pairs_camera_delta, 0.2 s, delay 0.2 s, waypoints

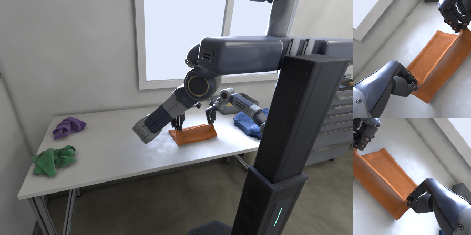R 222 33 1263, 5 93 36, -60 -26 75, 0, tips 16 41 124, 22 51 126, 6 49 125, -12 47 122, -28 49 109. L 21 65 1180, -3 94 33, 12 34 -93, 0, tips 14 -36 125, 22 -50 126, 4 -47 125, -12 -47 122, -28 -49 109. Base. Camera 1491, 4 -89 -46

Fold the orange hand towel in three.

R: position x=-17 y=-3 z=+40 rotation rx=-1.0 ry=+0.1 rz=-0.4 thumb thumb_x=+5 thumb_y=+42 thumb_z=-26 index index_x=-4 index_y=-27 index_z=-15 middle middle_x=-1 middle_y=-9 middle_z=-6 ring ring_x=+0 ring_y=+0 ring_z=+0 | L: position x=-15 y=-2 z=+39 rotation rx=-0.1 ry=+0.0 rz=+0.0 thumb thumb_x=+7 thumb_y=-48 thumb_z=-28 index index_x=-4 index_y=+26 index_z=-14 middle middle_x=+2 middle_y=+12 middle_z=-8 ring ring_x=+0 ring_y=+0 ring_z=+0 little little_x=+0 little_y=+0 little_z=+0 | base forward=+1 left=+0 turn_left=+0.0
